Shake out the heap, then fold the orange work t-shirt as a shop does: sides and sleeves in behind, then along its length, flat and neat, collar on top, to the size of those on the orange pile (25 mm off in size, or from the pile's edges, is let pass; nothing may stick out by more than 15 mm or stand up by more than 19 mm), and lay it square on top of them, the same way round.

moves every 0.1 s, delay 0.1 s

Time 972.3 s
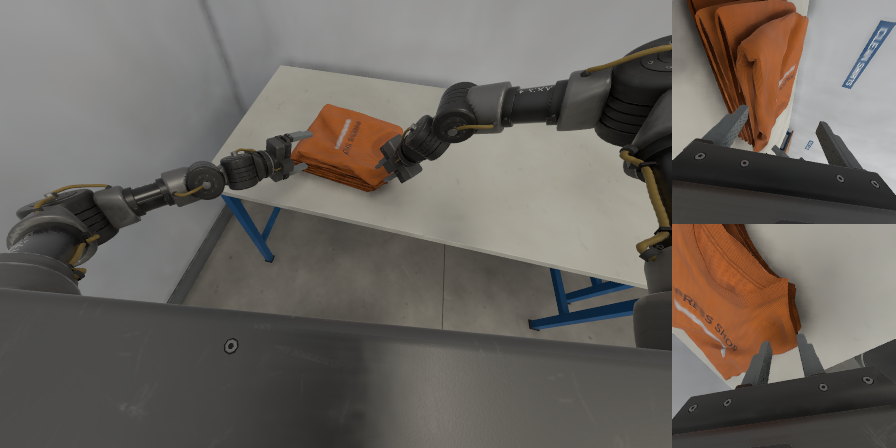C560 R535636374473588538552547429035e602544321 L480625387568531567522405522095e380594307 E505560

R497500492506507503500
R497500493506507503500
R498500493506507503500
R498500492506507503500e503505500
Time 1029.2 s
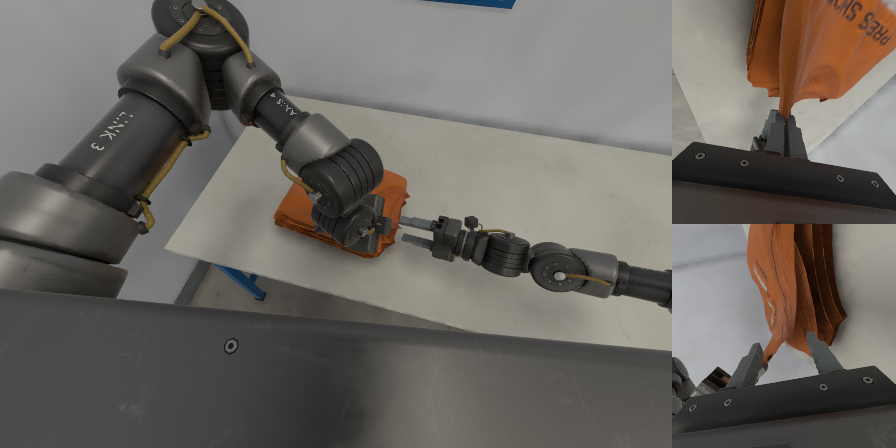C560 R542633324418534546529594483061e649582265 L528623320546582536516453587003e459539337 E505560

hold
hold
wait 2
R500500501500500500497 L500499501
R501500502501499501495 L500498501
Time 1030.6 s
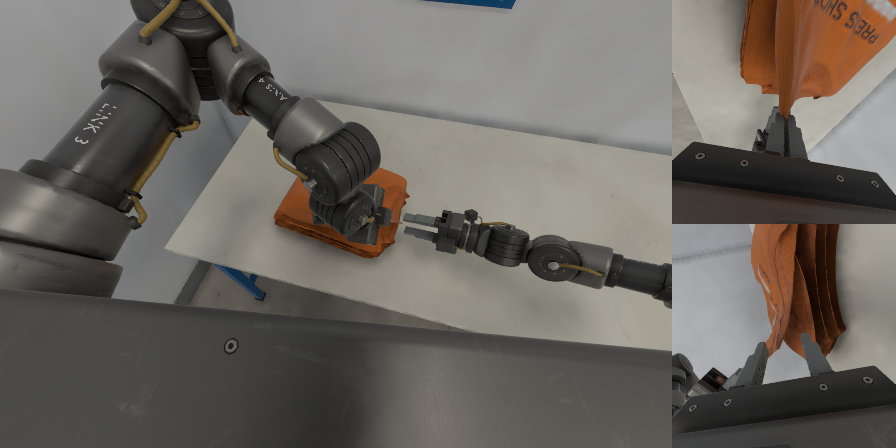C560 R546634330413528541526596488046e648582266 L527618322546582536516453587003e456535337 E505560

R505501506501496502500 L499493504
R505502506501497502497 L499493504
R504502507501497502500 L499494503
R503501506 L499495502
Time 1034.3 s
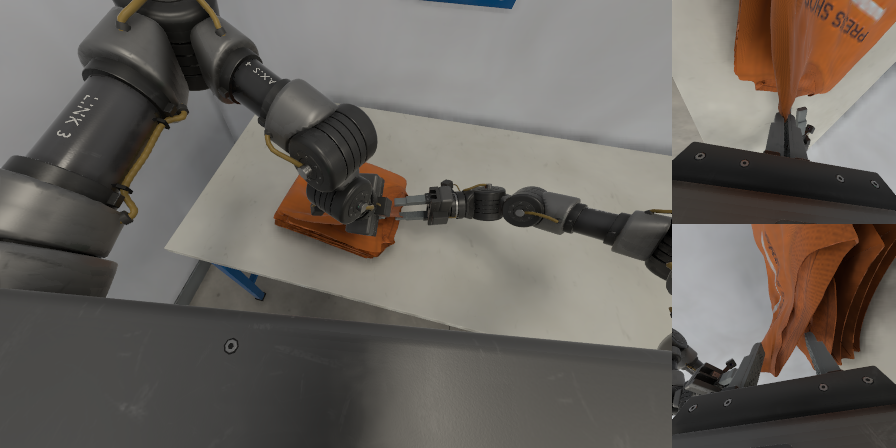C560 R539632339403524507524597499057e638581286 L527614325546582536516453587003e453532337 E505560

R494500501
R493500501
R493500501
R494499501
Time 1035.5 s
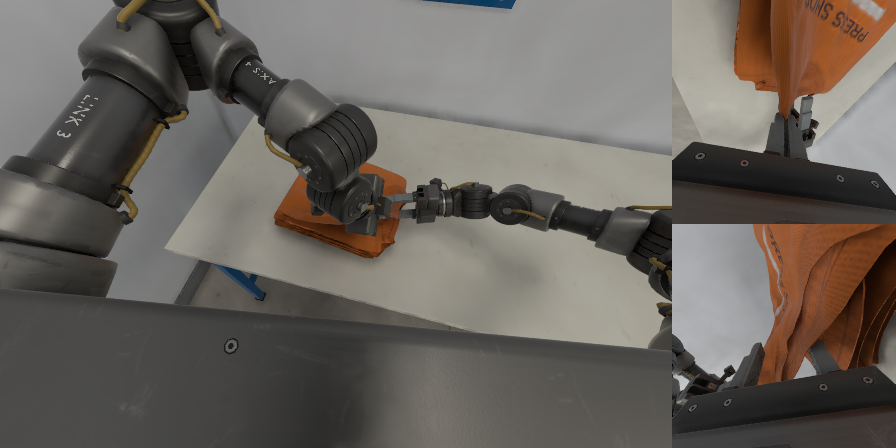C560 R532632340403524507524597499057e635583289 L527614325546582536516453587003e453532337 E505560

R494500500500500500503
R495500499
hold
hold
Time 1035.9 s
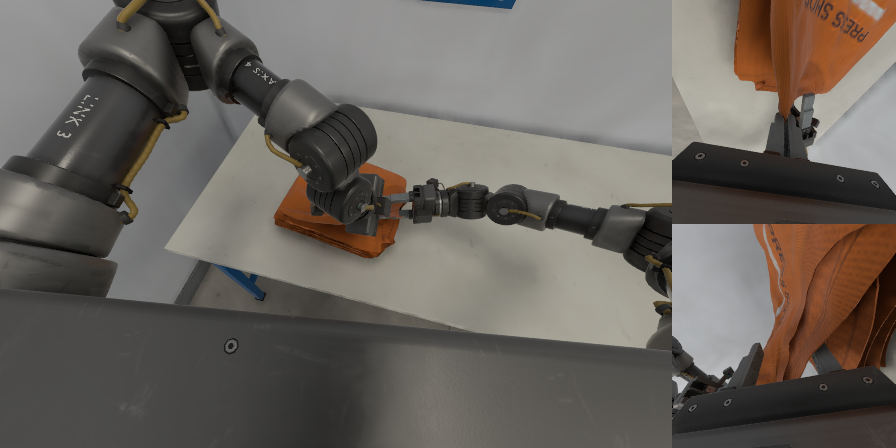C560 R530632340403524507524597499060e634583290 L527614325546582536516453587003e453532337 E505560

hold
R499500500
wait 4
R499500500
R498500500
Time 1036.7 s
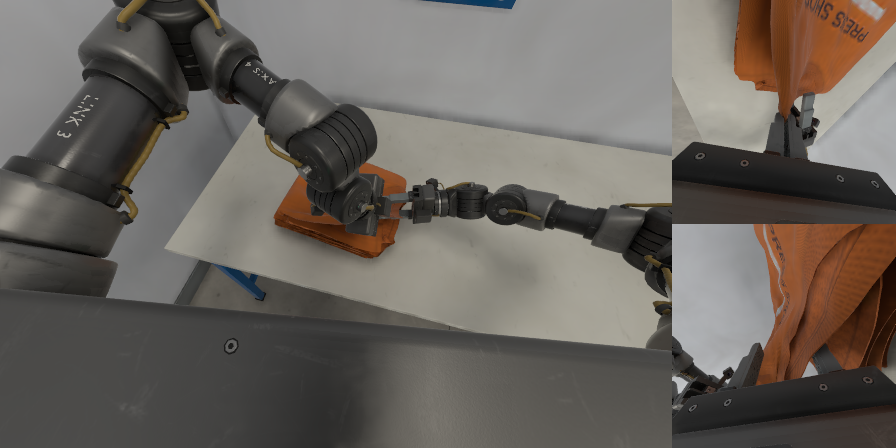C560 R530632340403524507524597499060e634583290 L527614325546582536516453587003e453532337 E505560

R496500500
R495499501
R494499501
R494500501
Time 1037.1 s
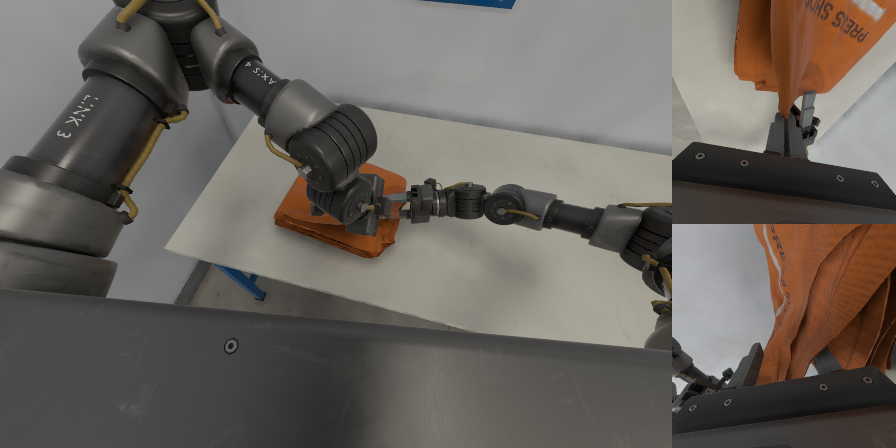C560 R528632340403524507524597499060e633583291 L527614325546582536516453587003e453532337 E505560

R494500500
R494500500
R494499500
R494499501
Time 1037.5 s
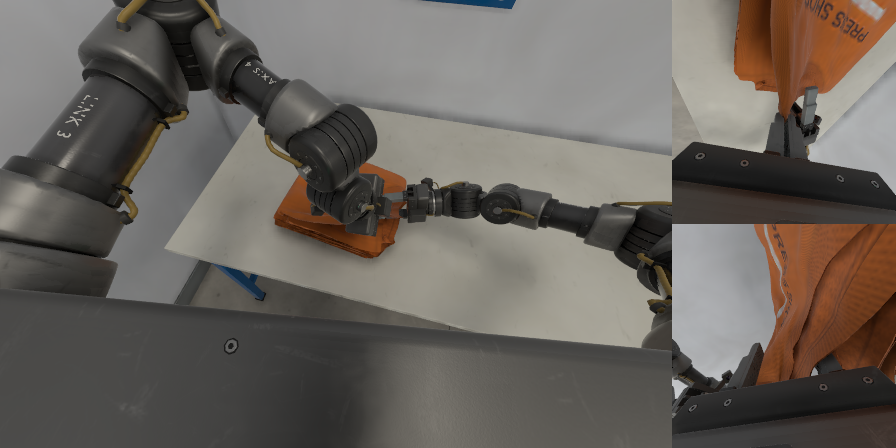C560 R525632340403524507524597499060e632584292 L527614325546582536516453587003e453532337 E505560

R494500501500500499500
R494500501
R494500500
R494499501
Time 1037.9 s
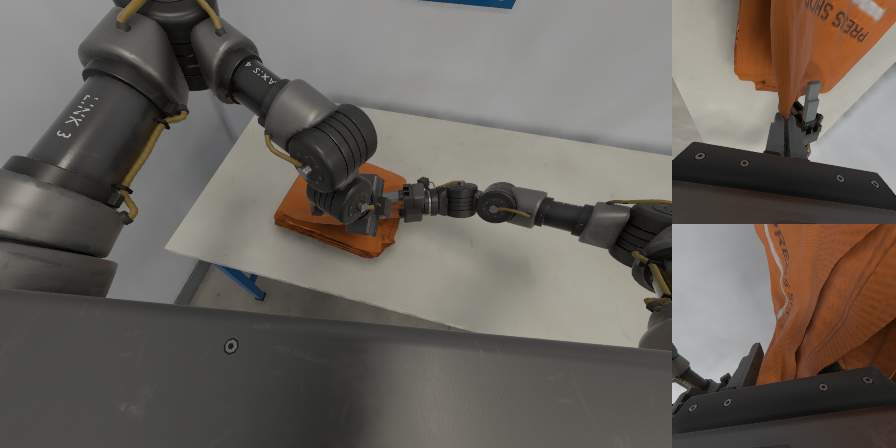C560 R523632341403525507524597498060e630585293 L527614325546582536516453587003e453532337 E505560

R494499501
R494499501
R495500500
R497500500
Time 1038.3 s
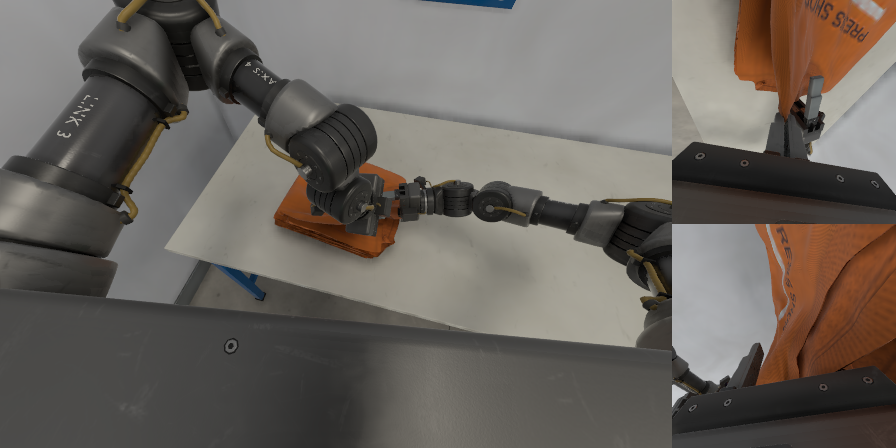C560 R521632341403524507524597499060e629585294 L527614325546582536516453587003e453532337 E505560

R498500500
hold
hold
hold
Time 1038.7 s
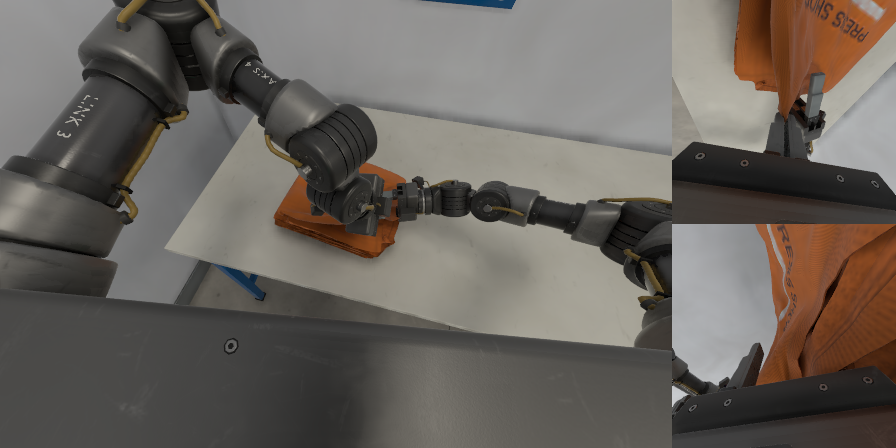C560 R520632341403524507524597499060e629585295 L527614325546582536516453587003e453532337 E505560

hold
R500501500500500500491
R501502500500500500483
R501503499
R501503499500500500490
R501503500
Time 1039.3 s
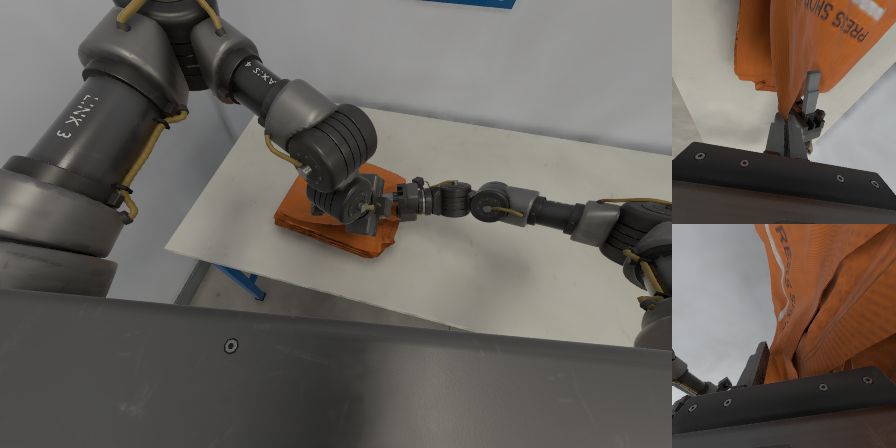C560 R520633341403524507524597498037e629586294 L527614325546582536516453587003e453532337 E505560

R501502500500500500493
R501502500
R501502500500500500496
R500502500
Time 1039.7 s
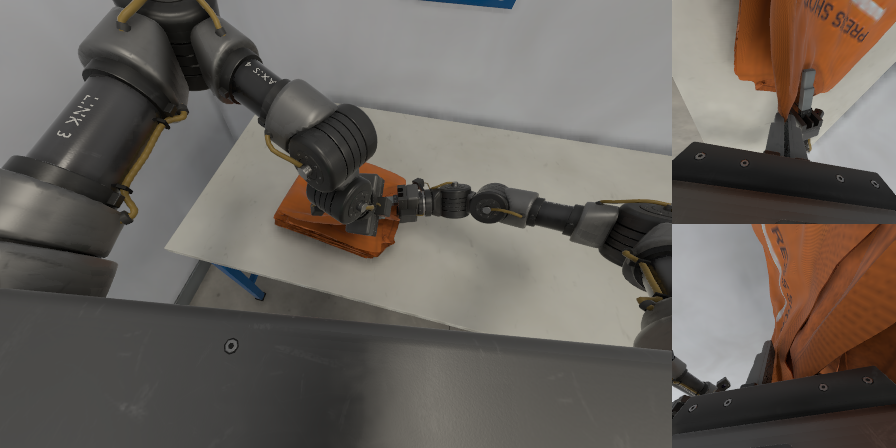C560 R521634341403524507524597498024e629586294 L527614325546582536516453587003e453532337 E505560

R500502499500500500495
hold
R501501500500500500495
R501501500
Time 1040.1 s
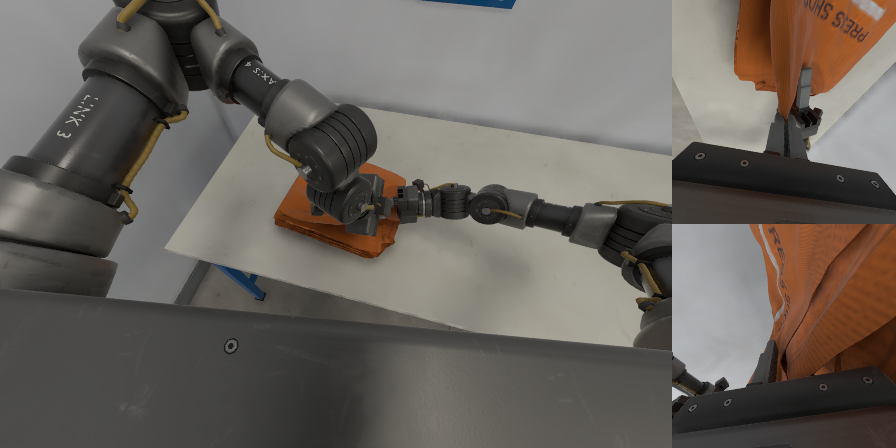C560 R521635341403524507524597498014e629586294 L527614325546582536516453587003e453532337 E505560

R501502500500500500496
R500502500
R500502500500500500497
hold
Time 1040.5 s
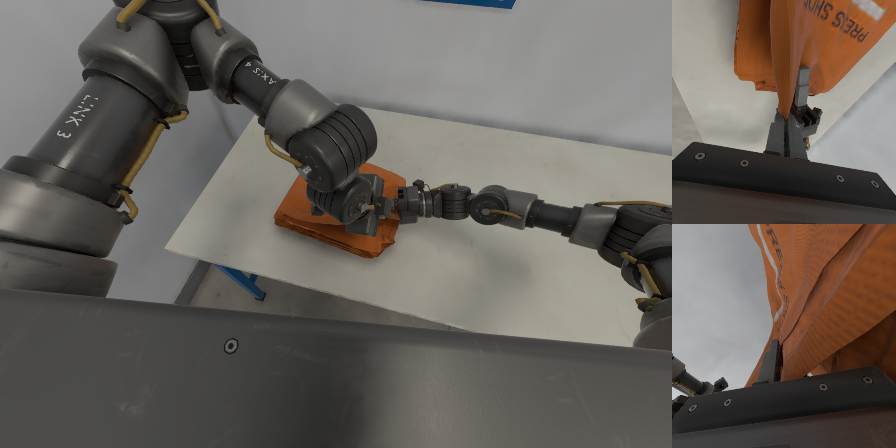C560 R521635341403524507524597498005e628587294 L527614325546582536516453587003e453532337 E505560

R501501500
R501502500
hold
hold
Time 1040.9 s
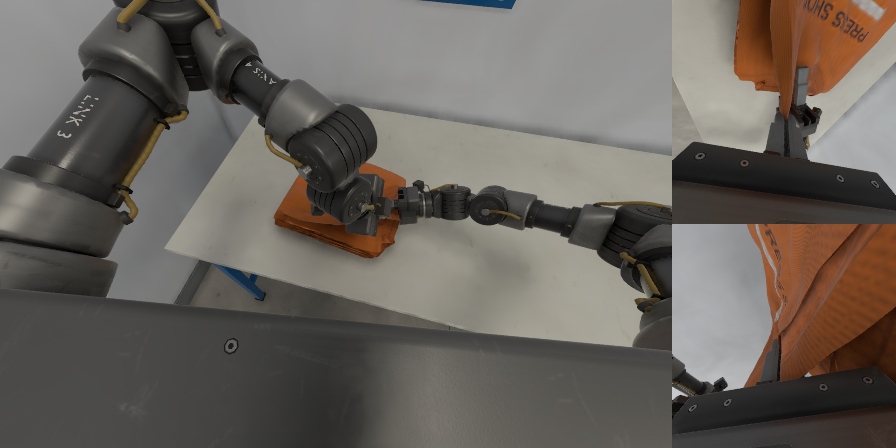C560 R522636341403524507524597498005e628587294 L527615325546582536516453587003e453533337 E505560

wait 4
R500500500500500500504
hold
R500500500500501500495
hold
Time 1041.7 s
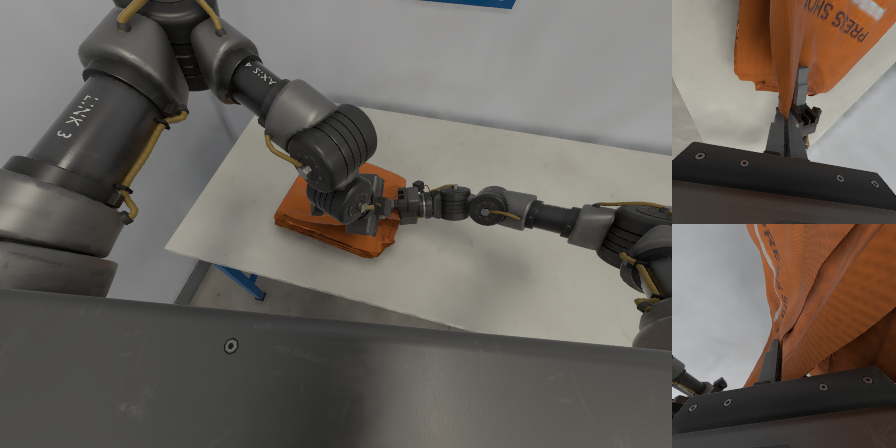C560 R522636341403524507524597498008e628587294 L527614325546582536516453587003e453532337 E505560

R500500499500500500500
hold
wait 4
L499500500501500500500
hold
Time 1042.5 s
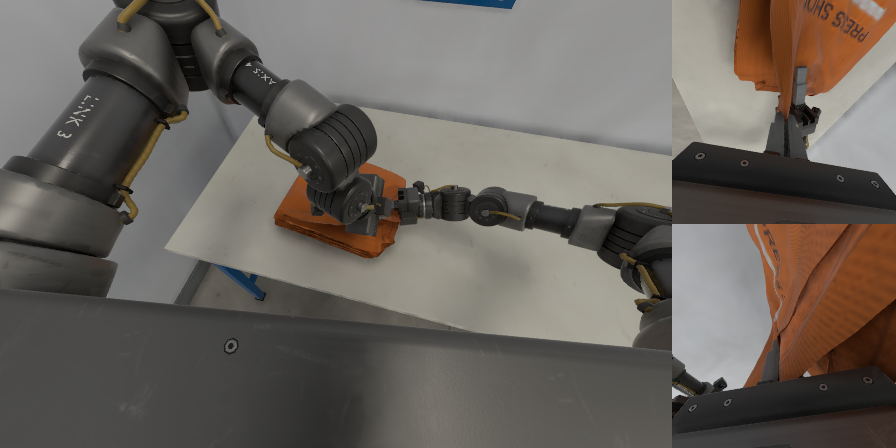C560 R522636341403524507524597498003e629587294 L527615325546581536516453587003e453533337 E505560

hold
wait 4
R500500501 L500500499
L500501499500500499500
R501500501500501499500 L501503499
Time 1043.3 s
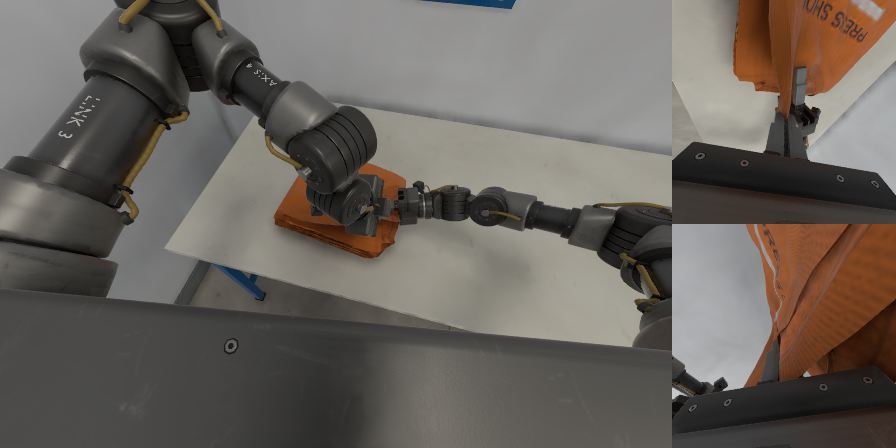C560 R522636341403524507524597498003e628587294 L527615324546581536516452586003e454533337 E505560

R501500501500502498500 L500505499501500499500
R501500502500502498500 L501506499
R502500502500502498500 L501506498501499499500
R502500502500502498500 L501507499501499499500
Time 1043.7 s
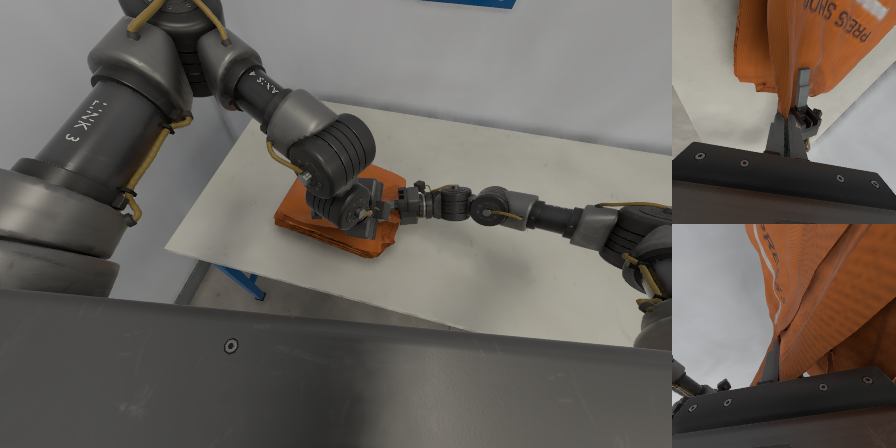C560 R522636342404526509526596498003e629587293 L527617324547580537515451586003e455536338 E505560

R501500502500503498500 L501507499502499499500
R501500502500503498500 L501507499
R501500501499502497500 L501507498502499499500
R501499501499502497500 L500508499e505504499
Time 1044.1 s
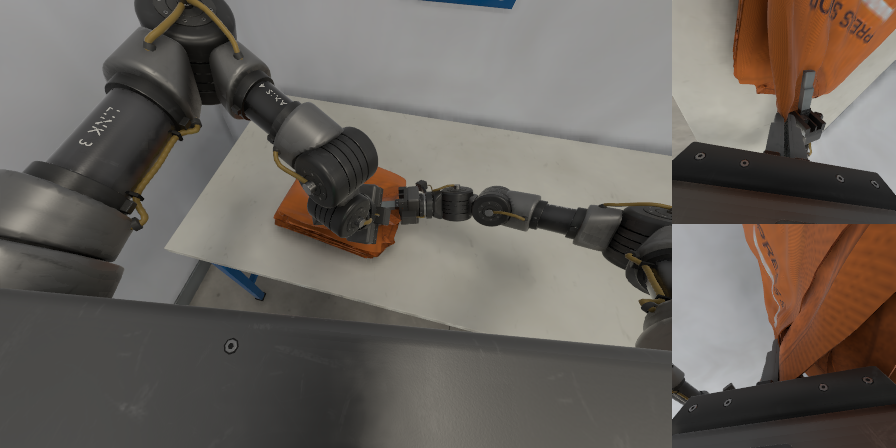C560 R523636342405529513529596496003e630586293 L528620324547579539513450585003e457539337 E505560

R501499502500502498500 L501508499501500499500
R501500502500502498500 L500507499501500499500
R501501502500502498500 L501507498501499498500
R501501501499502498500 L501507498502499499500
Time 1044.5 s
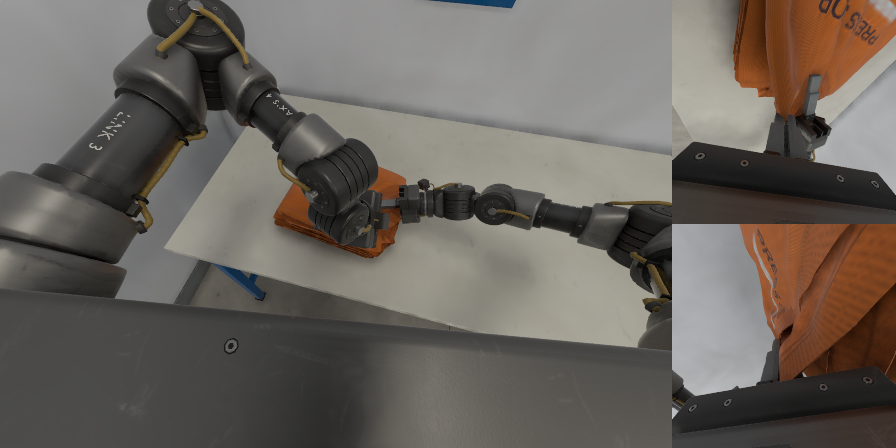C560 R523636343407532515532595495003e631585293 L528623323549577541512448584003e458541337 E505560

R501501501499502498500 L501507499
R501500501500502498500 L501507499501500500500
R501500501500502498500 L501508499
R501500501500502499500 L500508498501500499500
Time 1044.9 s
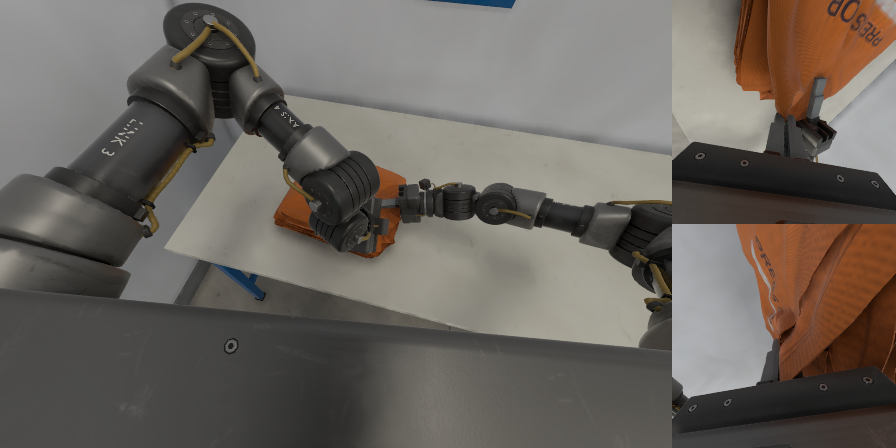C560 R523636344408535518534594494003e631584293 L528626323549576542511446584003e460544337 E505560

R501500502500502499500 L500507498
R501500501499502499500 L501507498
R501500501499502499500 L501508498500499499500
R501500501500502499500 L501507499501499499500
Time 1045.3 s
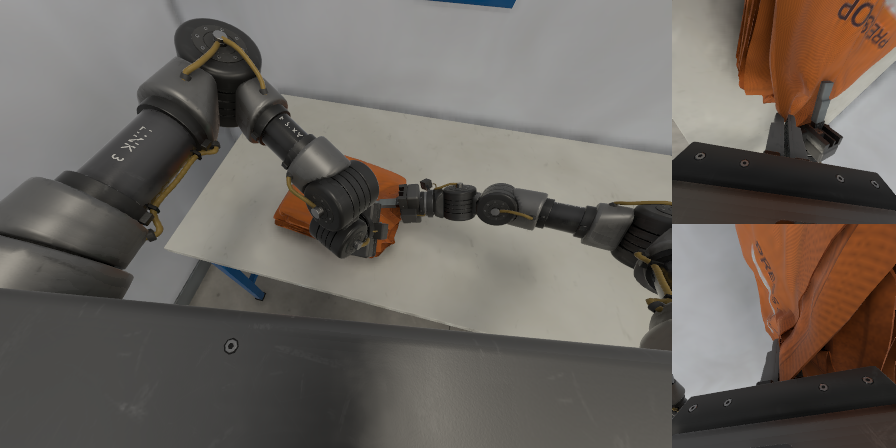C560 R524636344409536520535593492003e632584292 L529629322549576543511446583003e461548337 E505560

R501500501500502499500 L500507499
R501500501500502499500 L500507498
R501501501499502499500 L500508498
R500501501499502499500 L501508498501500499500
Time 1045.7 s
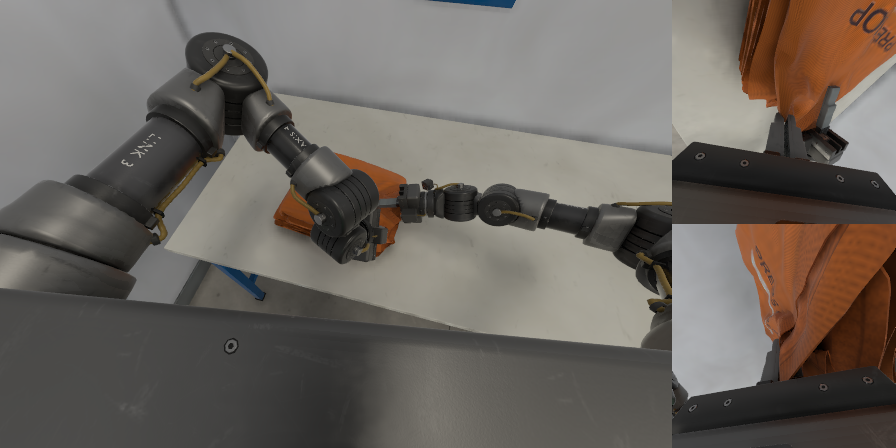C560 R524636345410537522536593491003e632584292 L529632322550575544509445583003e462551337 E505560

R500501501500502499500 L501508498
R501500501500502498500 L501507498
R501500501 L500507499501499500500
R501500501500501499500 L500507499
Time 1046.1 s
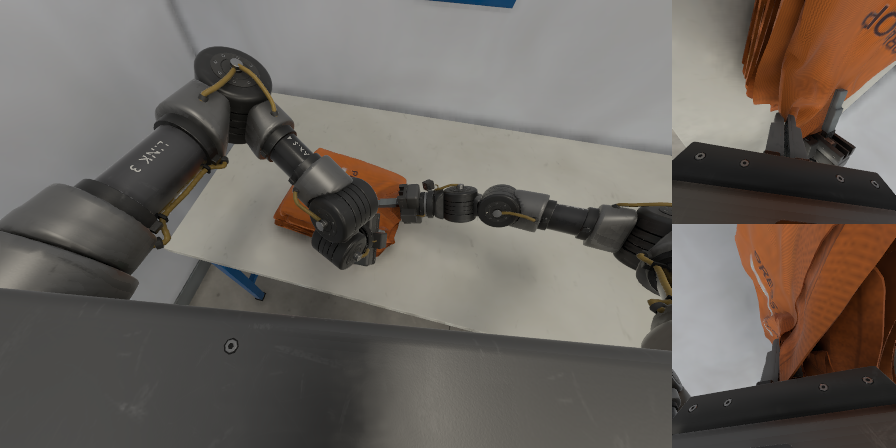C560 R525637345411539525538592490003e632584292 L529635321550574545509444582003e463555336 E505560

R501501501500502499500 L501507498
R501500501 L501506498500500499500
R500500501499502499500 L500506498
L499505499
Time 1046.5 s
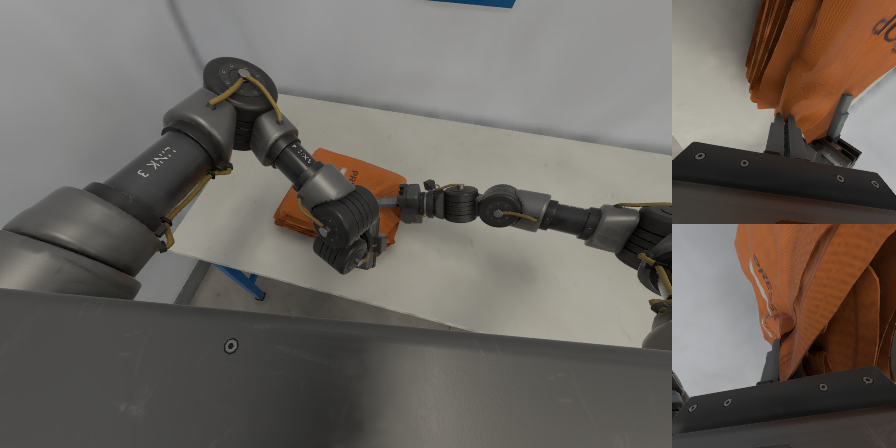C560 R525637346412540526538592489003e632584291 L529638320550573546508443582003e462558336 E505560

L500503499501500500500
hold
hold
L500500500
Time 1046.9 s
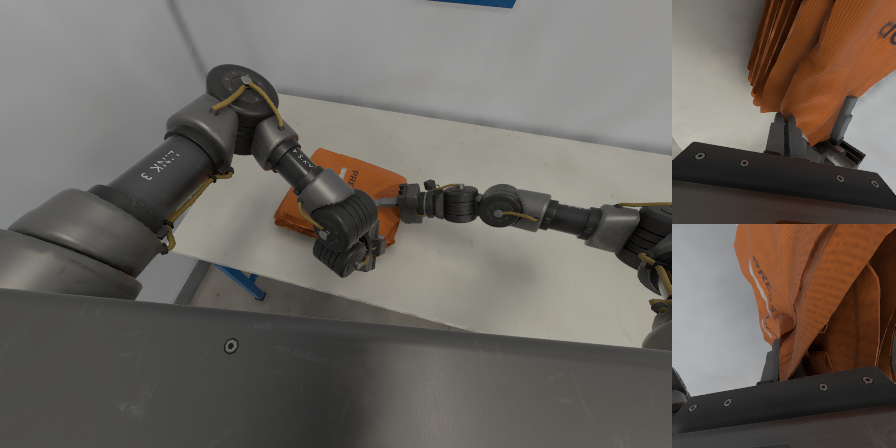C560 R525637346412540527539592488003e632584291 L530639320550573546508443582003e463559336 E505560

hold
hold
R499499501500500500510
R499499501500500500507
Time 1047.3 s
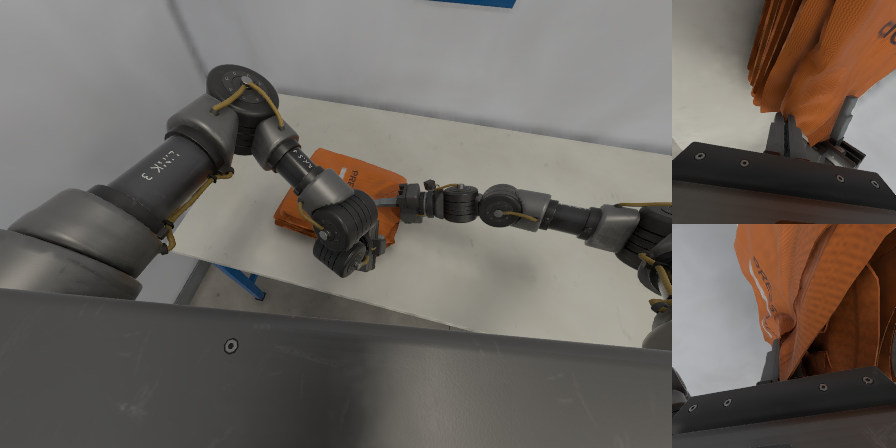C560 R525637346412540527539592488003e632584292 L530639320550573546508443582003e463559336 E505560

R498498501
R497497501500501499517
R496496502
R496495502500500500520
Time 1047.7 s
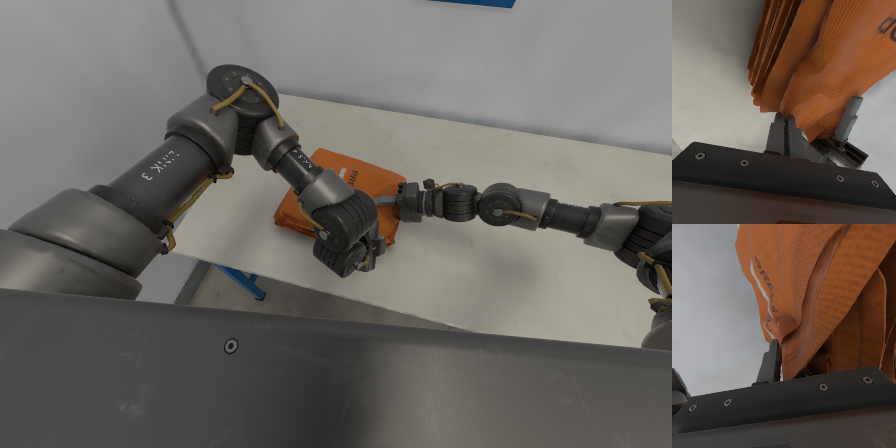C560 R524636346413541527539591488014e632584292 L530639320550573546508443582003e463559336 E505560

R498496502e498495504
R499497501500500500509
R499498500
R499499499500500500508
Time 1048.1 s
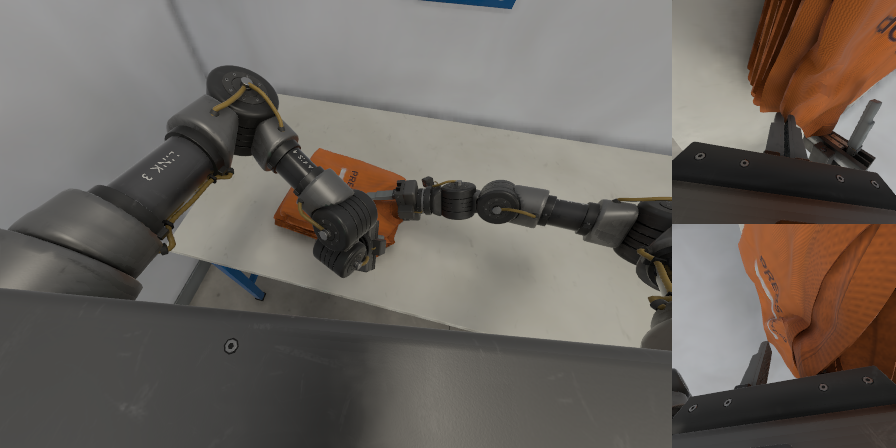C560 R523635347413541527539591488039e631583293 L530640320550573546508443582003e463560336 E505560

R500498500
R502498500501500501506
R504499499501501502500
R506499498501501503506
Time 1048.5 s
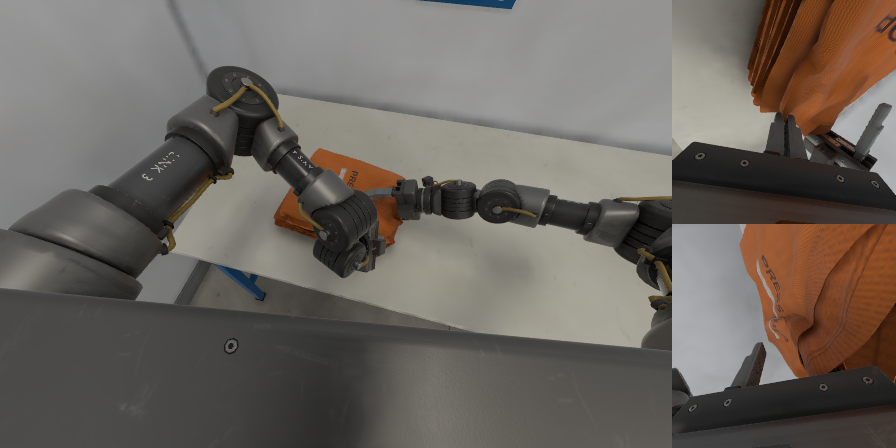C560 R524634347412540528538592489053e632583292 L530640320550573546508443582003e463559336 E505560

R507499497501501504500
R508499497501501504500
R509500497
R509499497501500502500
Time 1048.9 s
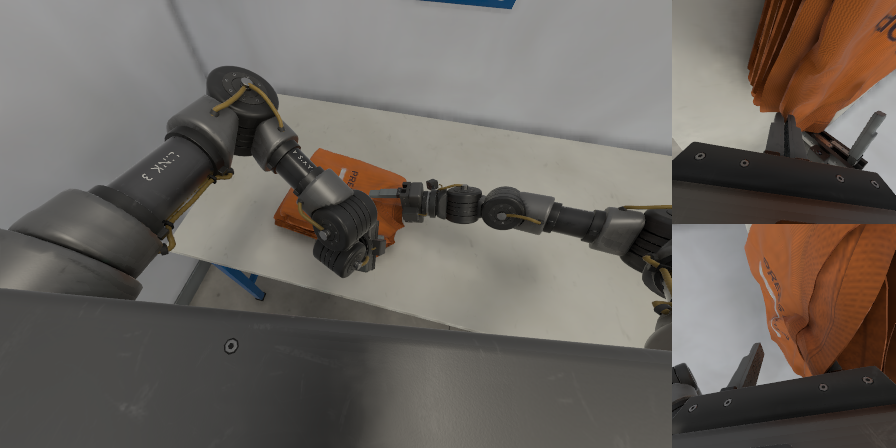C560 R527634346411535530533594489059e635584289 L530640320550573546508443582003e463559336 E505560

R510500496
R511501495500501501500
R512501494500501501500
R513501494
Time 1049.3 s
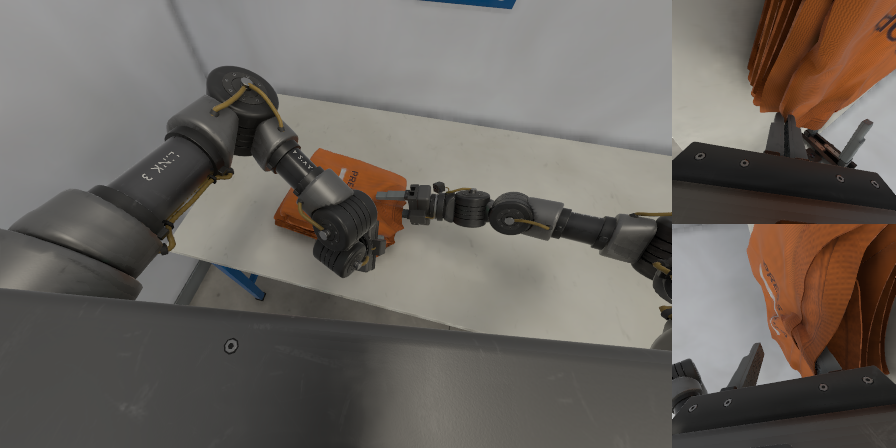C560 R531634344411533530532594489059e638584285 L530640320550573546508443582003e463559336 E505560

R514501495501501501500
R514500495501501502500
R514500494
R514500494
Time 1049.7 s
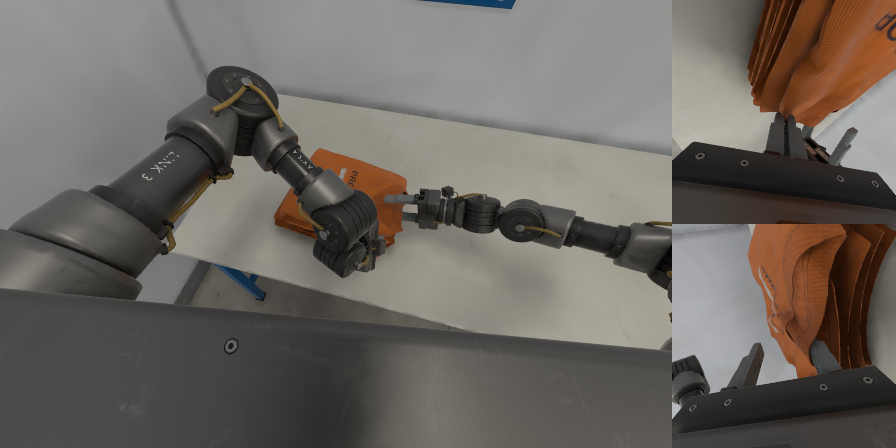C560 R537634342410531532530595490059e641583280 L530640320550573546508443582003e463559336 E505560

R515500494
R515499494500500500497
R516499494
R516499493
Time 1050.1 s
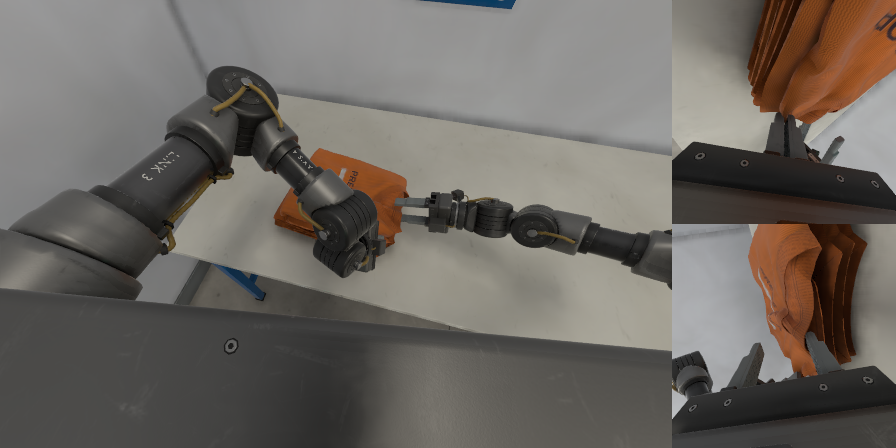C560 R543634340411531532530595490056e644581276 L530640320550573546508443582003e463559336 E505560

R516499494
R513499494
R510499496
R507499497
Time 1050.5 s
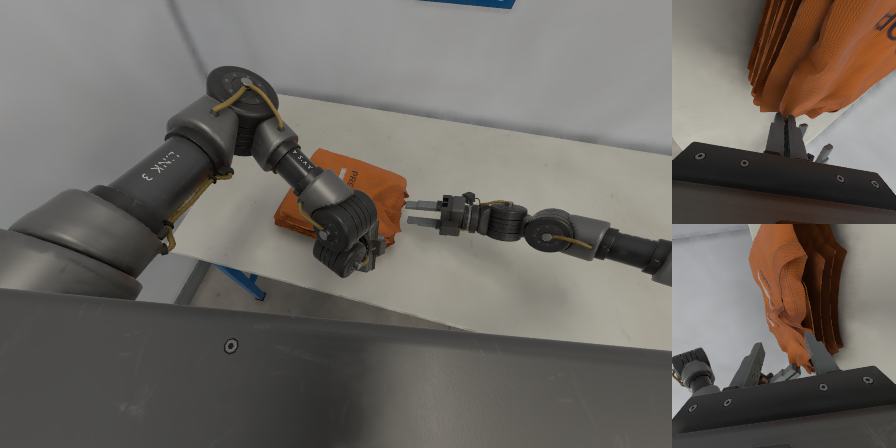C560 R549634337411531532530595490056e647579272 L530640320550573546508443582003e463559336 E505560

hold
R501500499
hold
R500500500
hold
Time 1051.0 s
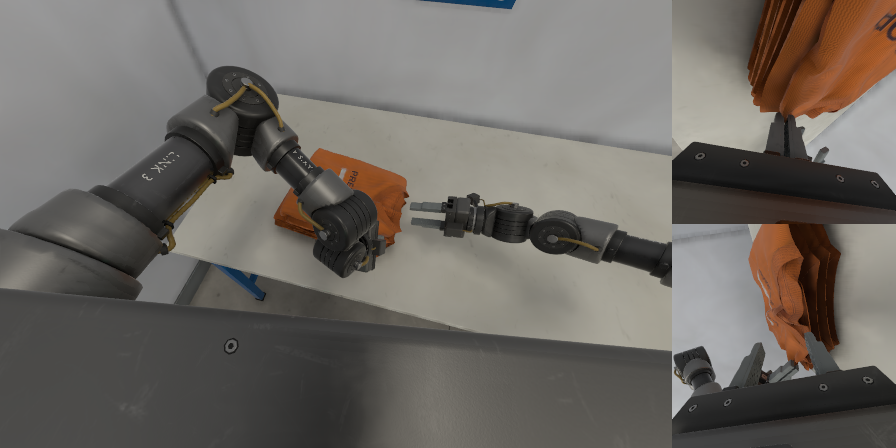C560 R551634337410531532530595490056e648579271 L530640320550573546508443582003e463559336 E505560

hold
R500498500499500498500
R500495501498499495500
R499492502496499492500
R497491503494499490500e500481513
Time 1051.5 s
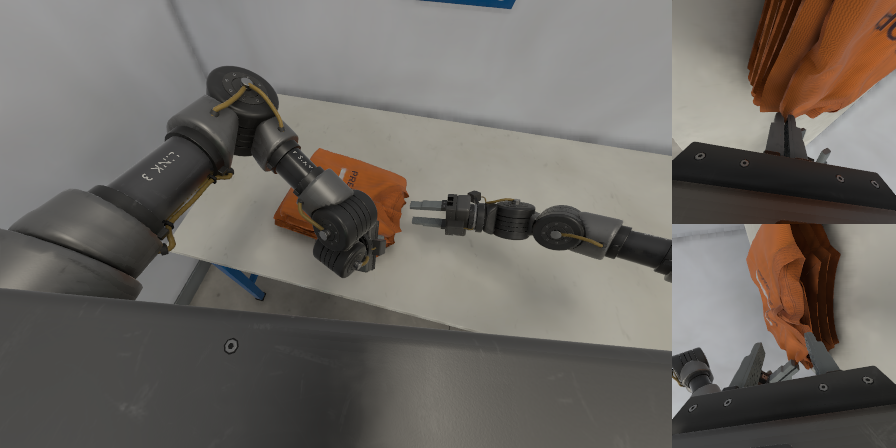C560 R551632337412538530535593487056e648576272 L530640320550573546508443582003e463559336 E505560

R495489503493499488500
R494488504492499486503
R493489504492499484500
R491490504492499484500
